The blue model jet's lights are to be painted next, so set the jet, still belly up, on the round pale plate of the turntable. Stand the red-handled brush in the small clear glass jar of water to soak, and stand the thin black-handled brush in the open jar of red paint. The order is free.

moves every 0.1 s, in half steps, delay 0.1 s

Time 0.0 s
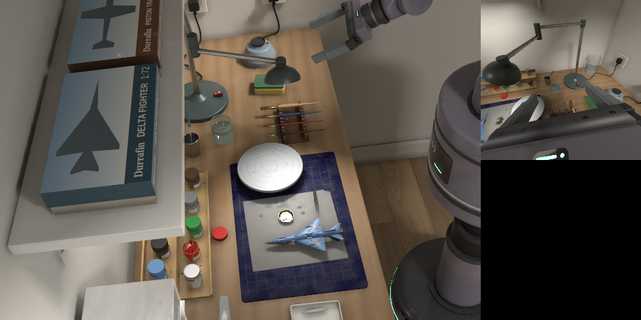C546 R524740580413549511502482598110e598631551

hold
R500502497
R499504494498500499491
R496510482497498498500
R491520466495496496476
R484532445492496494500
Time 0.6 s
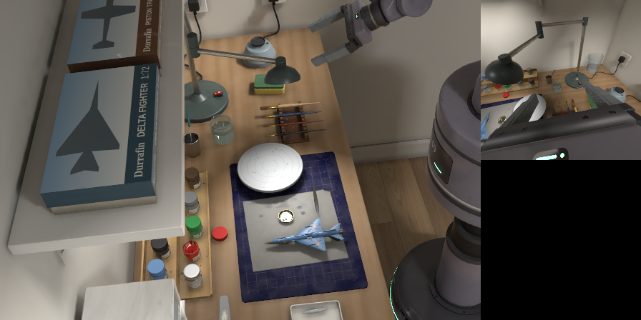C546 R523742576414550509501484599110e596632551

R481542425489494492460
R481550413487492490500
R480554407487492487484
R480554404487492487500
R483552404488492489492
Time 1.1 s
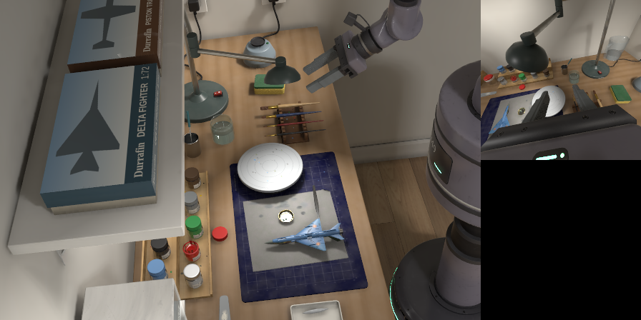C546 R518754555419558499494494600056e586635548

R484552405488494489500
R486552403488494489500
R486550403489494492500
R486550403490494493500
R487550405492496491500
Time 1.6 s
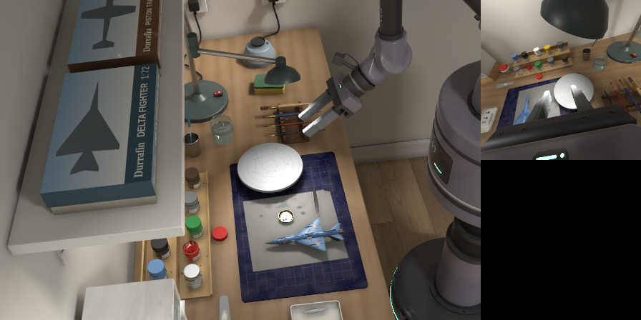C546 R514770526426566488489506599048e565646534

R488550403492496491497
R490548404492496494497
R490548404494496495500
R490548407494496495500
R492546408495498496500
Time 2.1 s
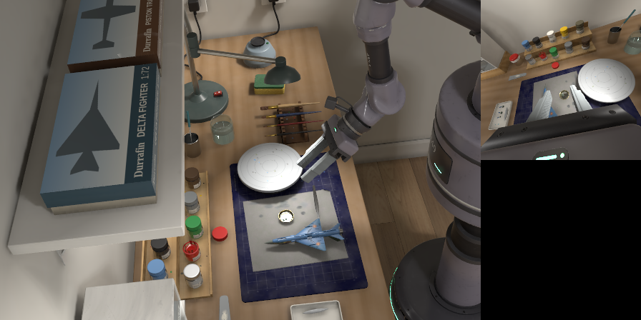C546 R511784499430569481486513598045e553657512

R494538422495498496500
R496528439
R499518462
R499510479497500500500
hold
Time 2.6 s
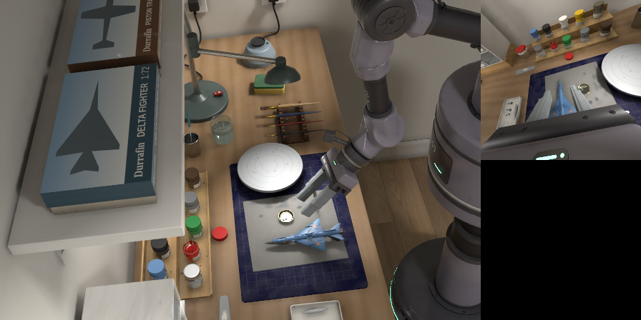C546 R510791485432570479486515598045e551664498

hold
R500500500
hold
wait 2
R498502499
R492508497500500500497
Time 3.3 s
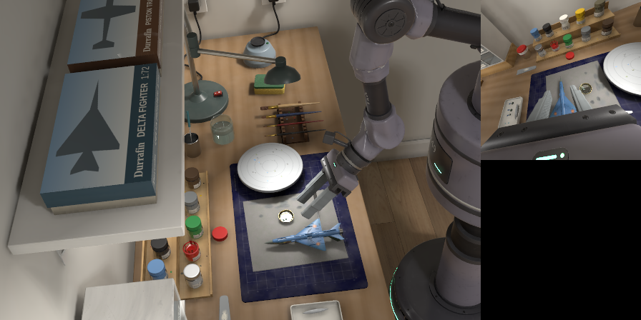C546 R510791484432570479486516598045e550664498

R483524492500500503500
R471540488500500507500
R464554485498502509496
R461562482498502509494
R463560482500502507500
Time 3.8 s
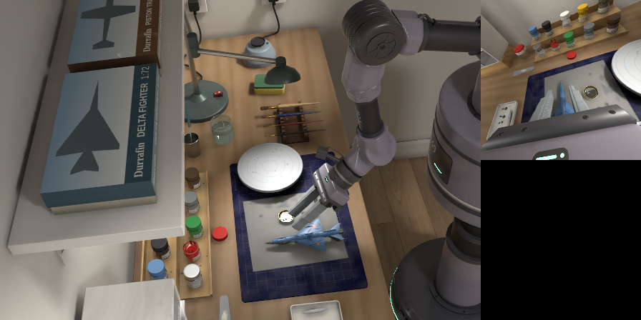C546 R503801481428566479486516598036e547674495

R469552484501502506500
R478540489499500504500
R485528493
R491516498
R497508500
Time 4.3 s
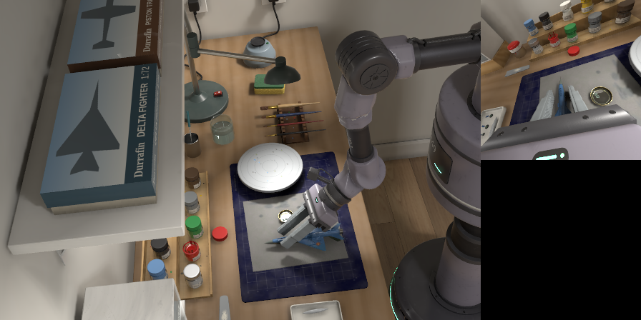C546 R496813478426563479485516598036e543690492

R500502500
hold
R500500500500500500476
hold
hold
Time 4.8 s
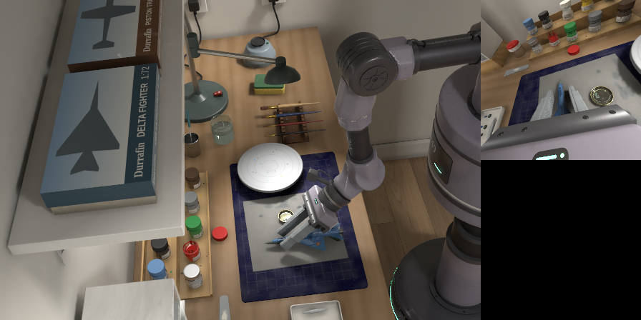C546 R496813478426563479485516598035e543691492

hold
hold
hold
hold
hold
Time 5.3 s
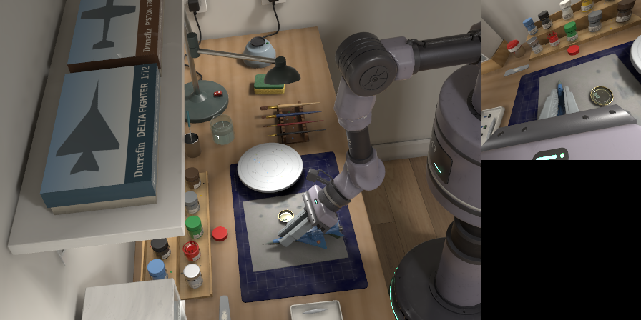C546 R496813478426563479485516598015e543691492

R500498500
R500494500
R498484503
R496474509500502500500
R493468525500506500500
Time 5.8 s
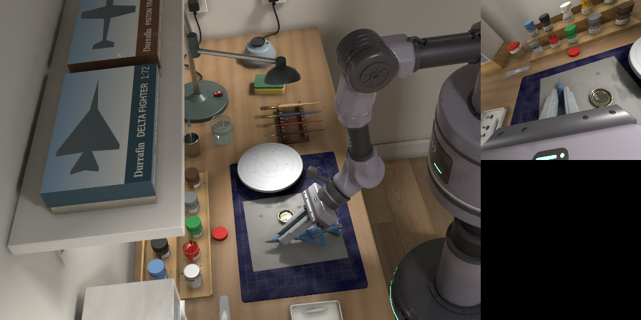C546 R495810479425563479486516598015e544687493

R487462540500508500500
R481464561501510498500
R476470577500512500500
R474474586500514500500
R475478589500514500500
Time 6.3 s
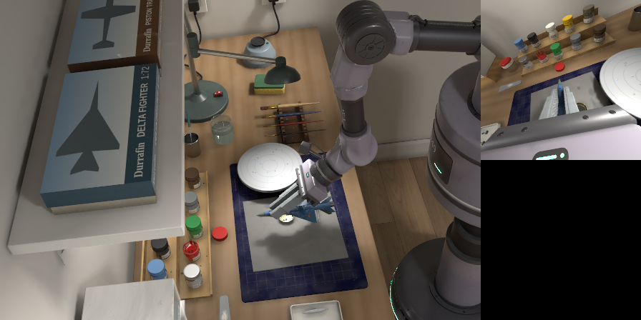C546 R491802494424563485494516599015e544679502

R475482592500516500500
R474484593502516501500
R477490593503514500500
R477494593501514498500
R478498591500514500500
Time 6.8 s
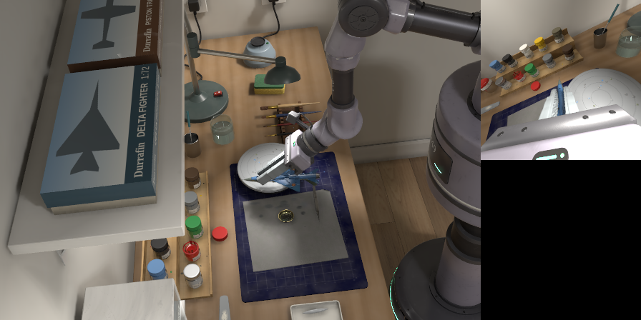C546 R484798519423564496507516598015e545675520

R480502585500514500500
R485504569500512500500
R491504551503508500500
R494502531503506500500
R496500515500504500500
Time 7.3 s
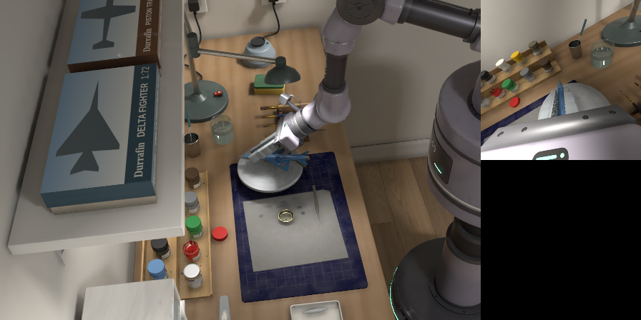C546 R479798539423564504518515597015e547677532

hold
hold
R500500500
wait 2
R498500499
R497502500
R492508501
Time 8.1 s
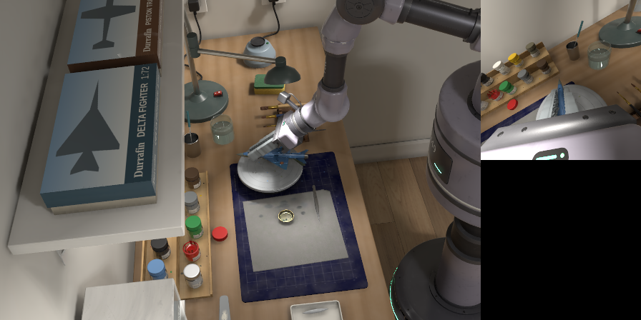C546 R479798540423564504518516597015e547677533

R486512502
R485516503
R488518503
R492514501
R497512500
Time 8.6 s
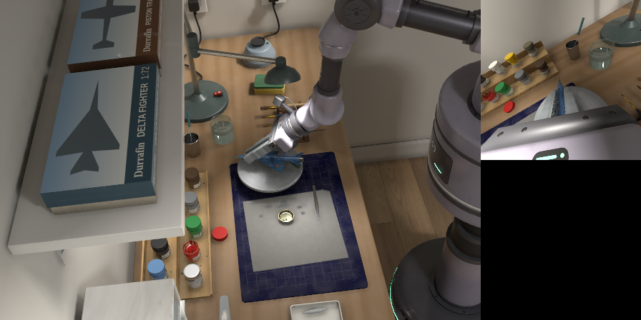C546 R475802540423564504518516597015e545682533

R499508502
R500504500500500500522
hold
hold
hold
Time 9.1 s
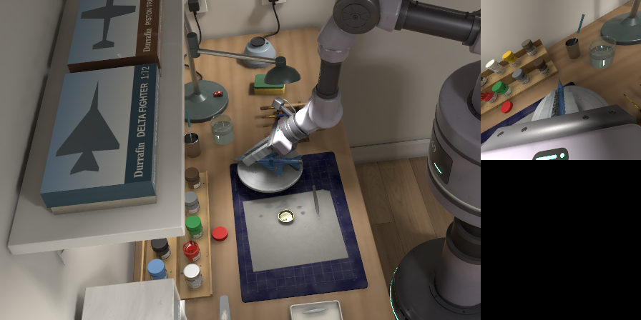C546 R475804540423564504518516597032e545683533

hold
hold
R502498501
R504494501
R509484502499500502500
R515474504498500503500
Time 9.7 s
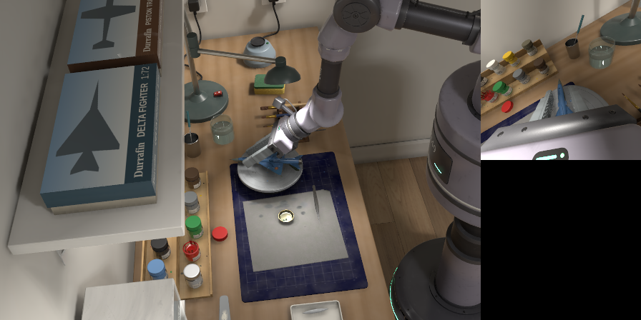C546 R476802540423563504518516597037e546681533

R522468511496502509500
R530464520492502514500
R542468534489500517500
R552474547489498517500
R562482557493494512500
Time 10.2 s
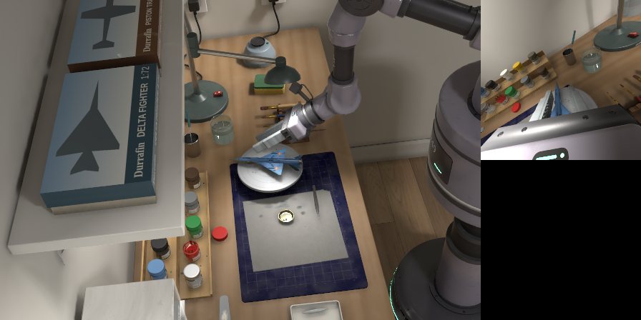C546 R486793548416554500516525595037e551677544

R568488562499492504500
R575496567507488498500
R576504568512486491500
R578508569515484487500
R579510568519484485500
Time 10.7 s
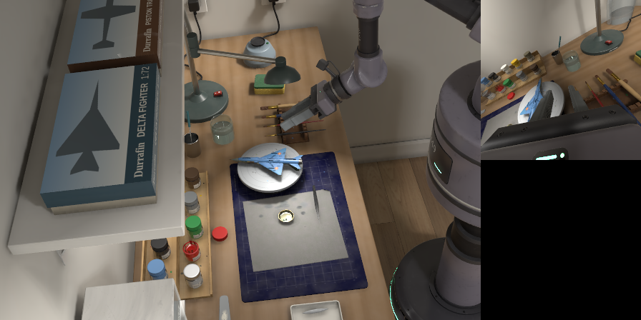C546 R506793566418557495506518598037e565674566

R579510568521484486500
R574512564519484485500
R561510552515488487500
R546508538513490490500
R527506523509494492500
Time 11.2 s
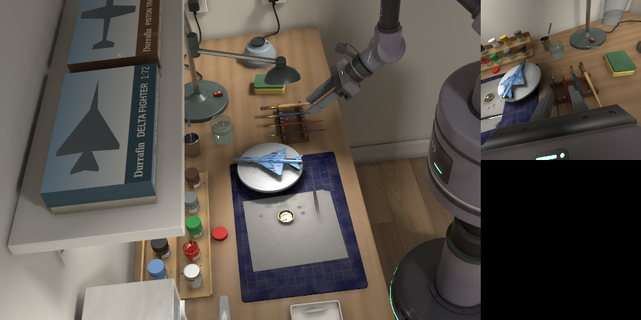C546 R524795580425566495494502600037e580670577

R513504513
hold
hold
R502500501
hold
hold
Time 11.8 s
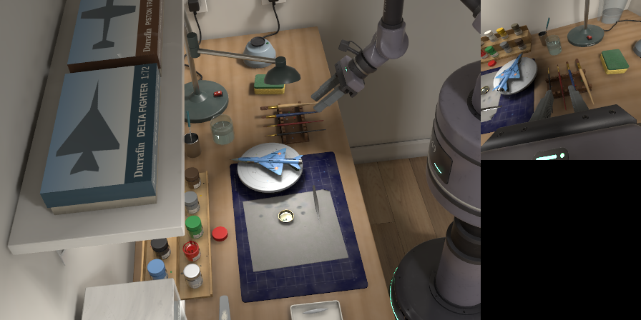C546 R525795582427568495494500600037e581670578

hold
R497504500500500500497
R497510500500500503492
R496526499501500506500
R493542500500500510497
R488552499500500510500
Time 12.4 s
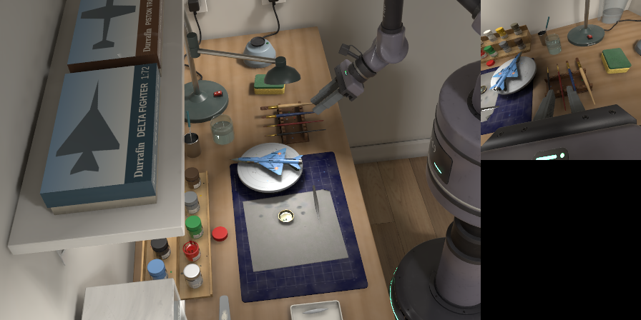C546 R524799582425566495493500600026e580673579

R486552499498500509500
R486542499
R488530499
R494516498
R497508500
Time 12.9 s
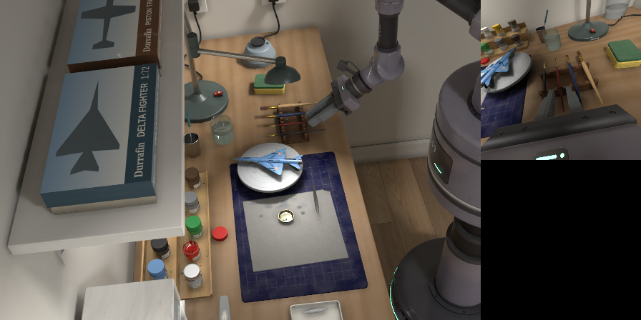C546 R521811582422562494493500600026e577688582

hold
hold
R500500500502500501474
hold
hold
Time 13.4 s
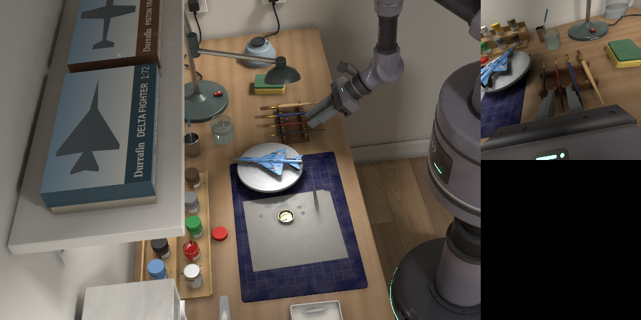C546 R521811582421561495493500600026e577690582

hold
hold
hold
hold
hold
R500496500
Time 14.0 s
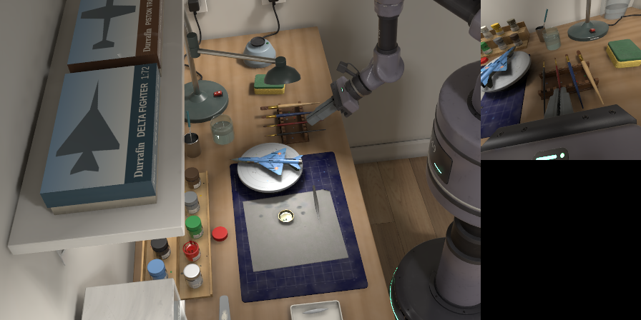C546 R521811582421561495493500600003e577690582

R498492499
R498484499503498500500
R497476500506496499500
R489464504513488500500
R481456505523480500500
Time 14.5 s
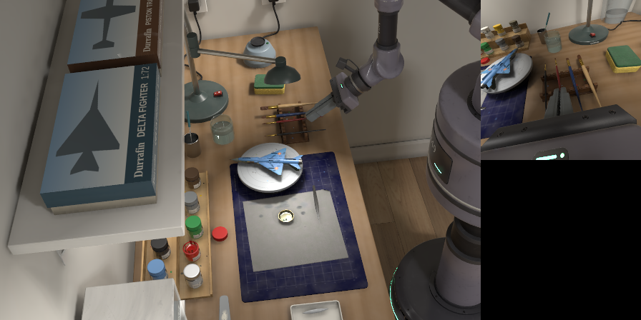C546 R520807582422562495491496600003e577686581

R471456505534474501500
R463456509543468503500
R457456513546464502500
R455458513549462502500
R452460511549462502500
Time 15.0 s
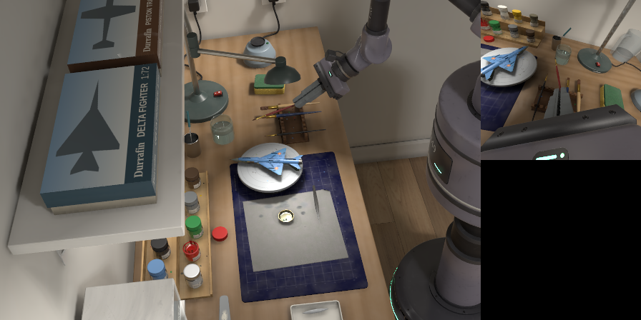C546 R511795585422563496464461585003e575675575

R450460512549464502500
R449458514550464503500
R450460512550464503500
R449460511550466503500
R449460514552466502500
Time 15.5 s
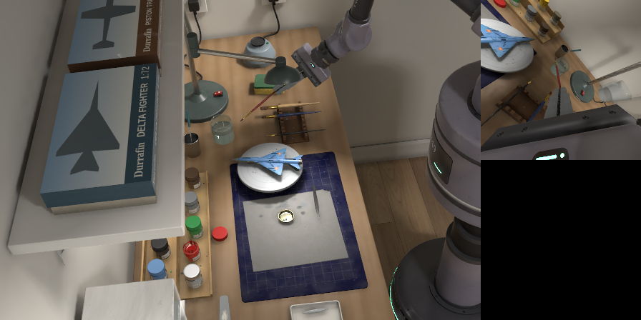C546 R497784588422562498442429540003e571668569

R449462514550466500500
R449464514551466499500
R449466514551466499500
R450468512551466499500
R453472512550468498500
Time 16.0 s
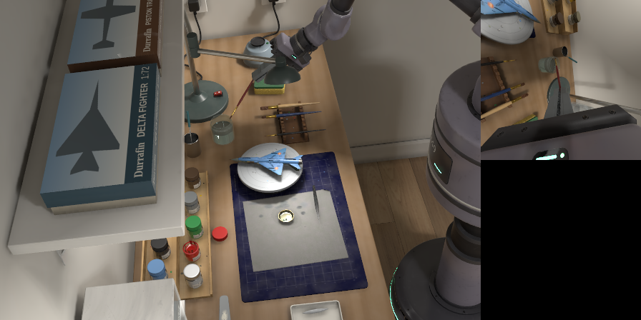C546 R482774591422562502439423481003e568664563

R457476513546472495500
R464482511538478496500
R474486508530484497500
R485492503518490499500
R494496501508496499500
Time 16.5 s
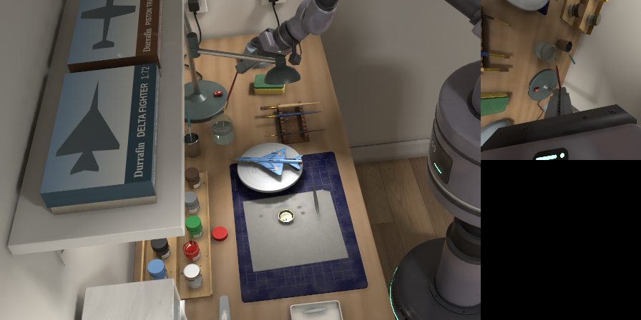C546 R473768594422563508446440442003e565663558

R499498502
R499500502500500500500
hold
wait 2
R501502498
R500508497
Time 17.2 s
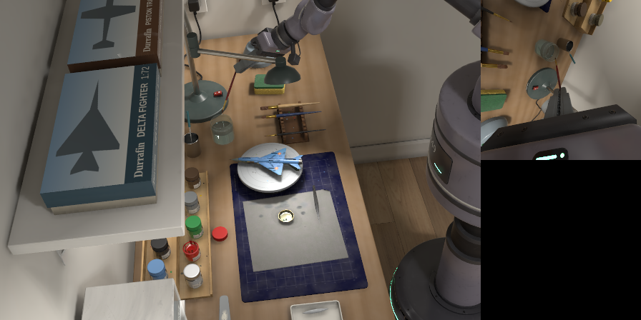C546 R472768594422563508446440441003e565663558

R495520494
R490532490
R487542487
R487548485
R488546486
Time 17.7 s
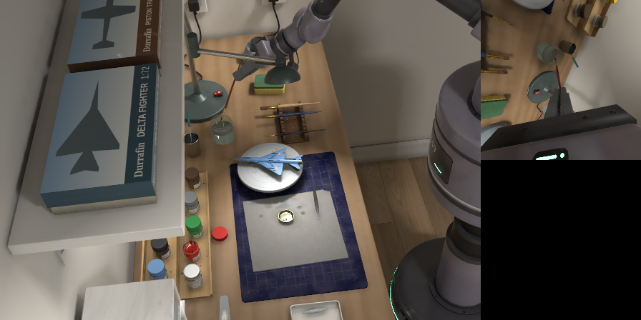C546 R470776592423563508446440441003e561671558

R491542488502500501500
R490536490
R490534490
R493530490
R495522494
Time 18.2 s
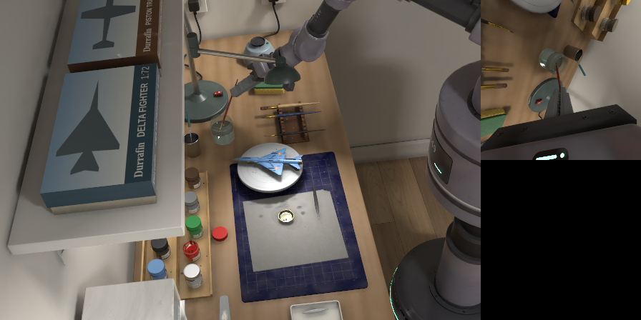C546 R467786589422562508446441440003e558678558

R498514496
R498506499500500500529
hold
R500502500
hold
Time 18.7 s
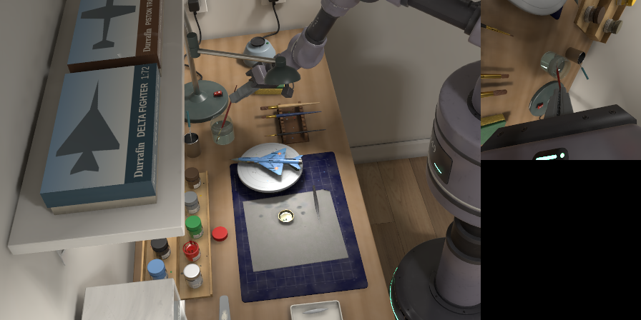C546 R467790588422562508446441440003e557681558

R500500500
hold
hold
hold
R503498500
R506494499
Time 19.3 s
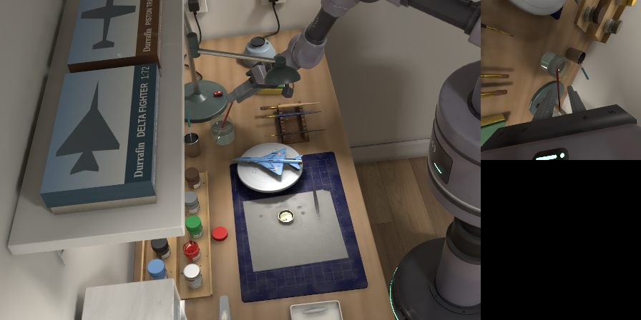C546 R467790588422562508446441440032e557681558

R513486503
R523476503
R536466502497502500500
R544462501494504501500
R547468498487510500500
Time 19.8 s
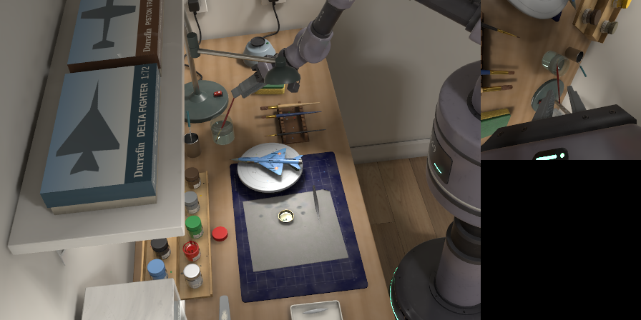C546 R473783588422562508446440442032e561671559

R548476496476518499500
R549490492464526501500
R548502489456532502503
R547510488452534501500
R547514485452536501500
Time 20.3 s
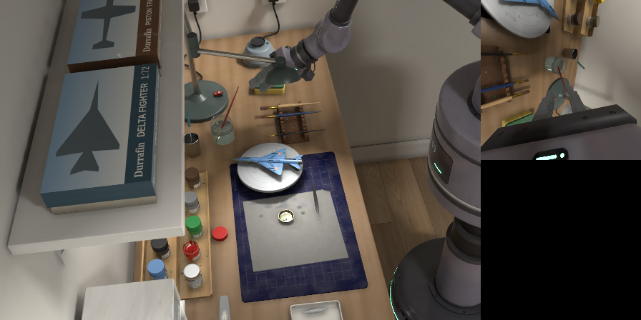C546 R487780586423564507436427476032e566664560

R548518484450538500500
R548520484449538501500
R548520484450538500500
R548520484450536500500
R547520481452536501500
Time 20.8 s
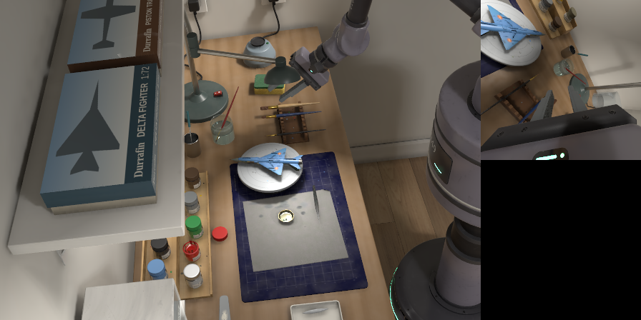C546 R500785582425567503438429535035e570664564

R549522482453538499500
R549520482451538498500
R547520481451538498500
R548520484451538498500
R546520482451538498500
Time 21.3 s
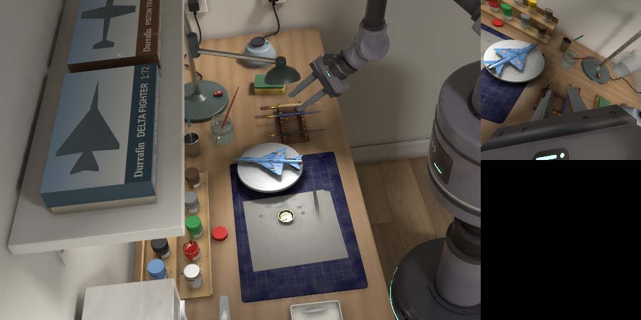C546 R514790577427568499460458581035e573665569

R546520482454538498500
R543518483457534497500
R533514487466528499500
R526512489473522499500
R515506494483512499500
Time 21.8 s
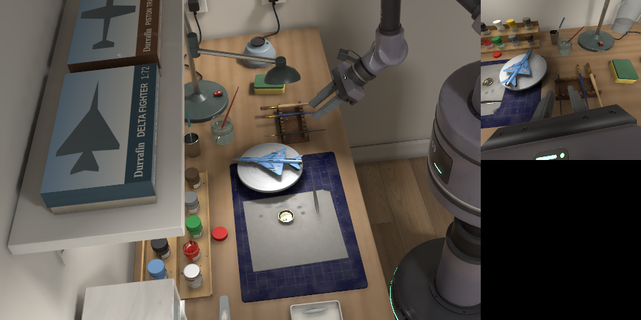C546 R524794573427568496487492599035e576668573

R507502498493506500500
hold
hold
hold
R500504500
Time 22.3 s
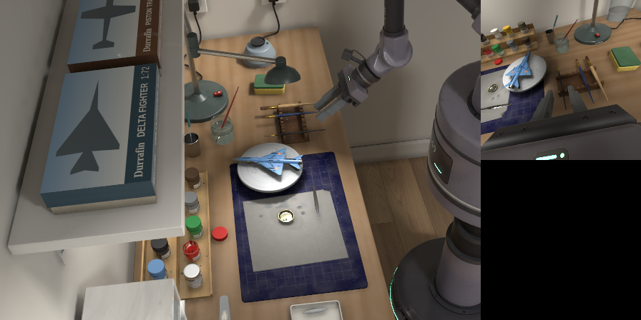C546 R526795572427568495494500600035e577669574

R497512500500500503495
R494526501500500507500
R493542500498500509491
R488552499500500510500
R484552498501500508500
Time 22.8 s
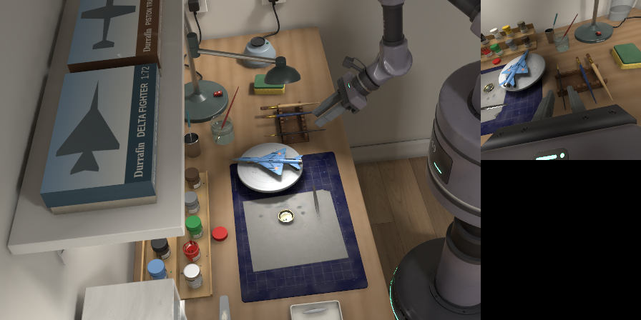C546 R524804572423563495494500600026e575681578

R486542499501502506500
R488528499
R493516500
R496508499
hold
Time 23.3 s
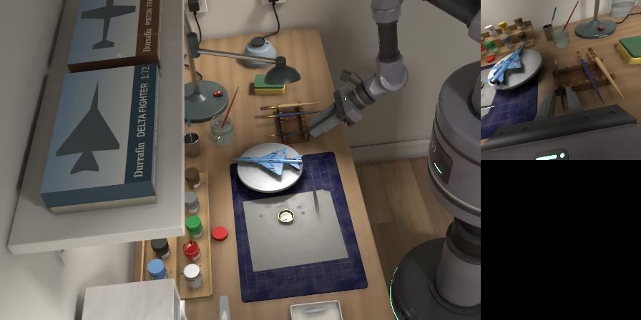C546 R521811572421561496494500600026e572690578

hold
R500500500500500500474
hold
hold
hold
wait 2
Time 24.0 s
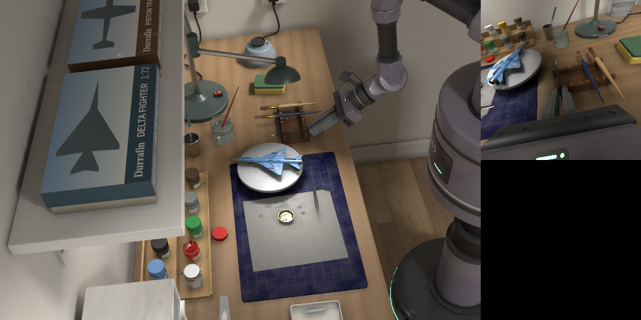C546 R521811572421561496494500600003e572690578

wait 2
R500498500
R500494500
R500484497500498500500
R496472492503496500500
R490458480509492502500
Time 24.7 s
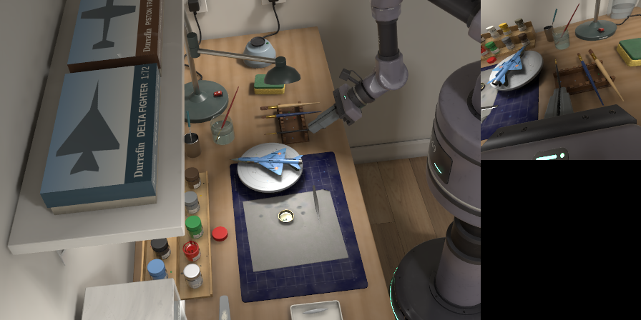C546 R521808571421562495493499600003e572686577

R484448465513486503500
R478444450518480503500
R471446435522474504500
R469452426523470503500
R468458420524468501500
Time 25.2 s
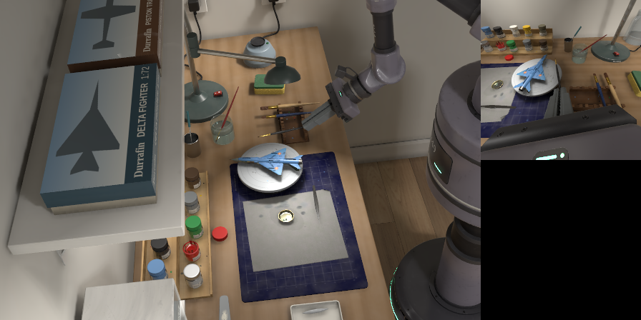C546 R516795559421561492477483596003e567675568

R466464416526466499500
R464468415525466497500
R464474415525464494500
R464476415526462492500
R460478417527462491500
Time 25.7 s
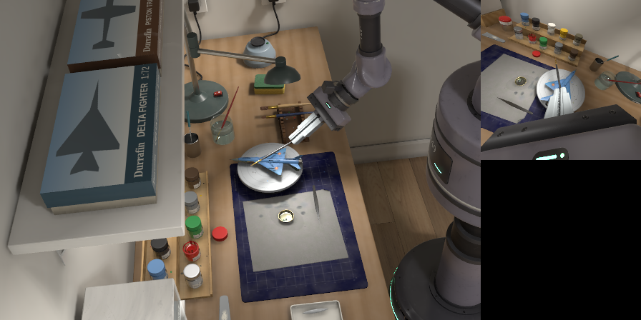C546 R505785533429568482444460573003e559659543

R457480417528462489500
R453480419528462489500
R451478422528462489500
R449480426530460490500
R446482429533458490500
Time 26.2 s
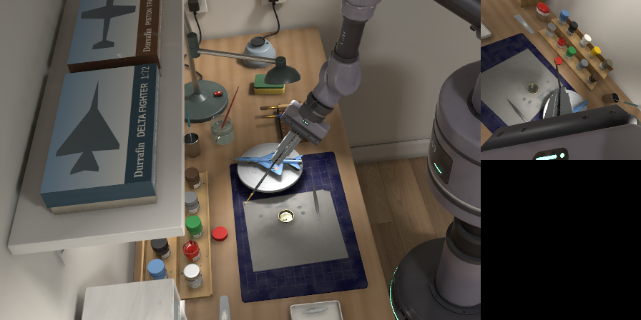C546 R492780511443580480420452534003e558650521

R441480439538460494500
R434480447542462497500
R427480454546464502500
R424480457549466505500
R426480459550468508500
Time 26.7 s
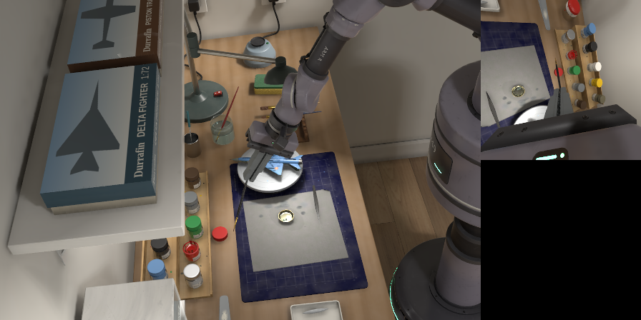C546 R474775496450586495415450483003e557652504

R425480460550470513500
R424482465548472519500
R424480467544474521500
R436482471537478521500
R453486476527484518500
